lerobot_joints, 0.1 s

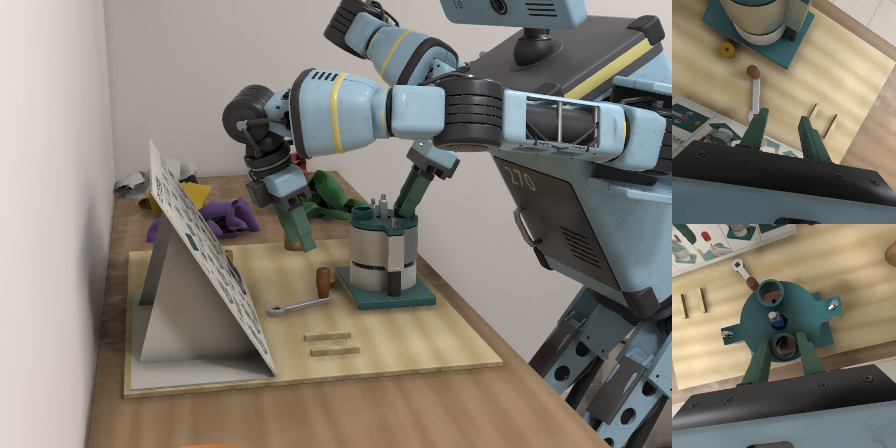R joints 149 2 -100 121 89 -85 -52, 380 26 153, 46 -9 -88, -20 -98 0, 35. L joints 132 10 -107 47 122 -103 42, 595 123 144, -35 -3 -94, -11 99 1, 43. Torso joints 370. Base. Camera 1023 1486 536, -33 -91 -25, -94 34 -1
{"right_j1.pos": 148.6, "right_j2.pos": 2.4, "right_j3.pos": -100.0, "right_j4.pos": 120.6, "right_j5.pos": 88.7, "right_j6.pos": -85.1, "right_j7.pos": -51.7, "right_grip.pos": 32, "left_j1.pos": 131.9, "left_j2.pos": 10.0, "left_j3.pos": -106.9, "left_j4.pos": 46.9, "left_j5.pos": 122.0, "left_j6.pos": -103.3, "left_j7.pos": 42.4, "left_grip.pos": 39, "t1.pos": 369.7, "forward.pos": 0.0, "left.pos": 0.0, "turn_left.pos": 0.0}

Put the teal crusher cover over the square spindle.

{"right_j1.pos": 148.5, "right_j2.pos": 2.3, "right_j3.pos": -100.1, "right_j4.pos": 120.6, "right_j5.pos": 88.5, "right_j6.pos": -85.1, "right_j7.pos": -51.6, "right_grip.pos": 46, "left_j1.pos": 131.9, "left_j2.pos": 10.0, "left_j3.pos": -106.9, "left_j4.pos": 46.9, "left_j5.pos": 122.0, "left_j6.pos": -103.3, "left_j7.pos": 42.4, "left_grip.pos": 39, "t1.pos": 369.7, "forward.pos": 0.1, "left.pos": 0.2, "turn_left.pos": 0.0}
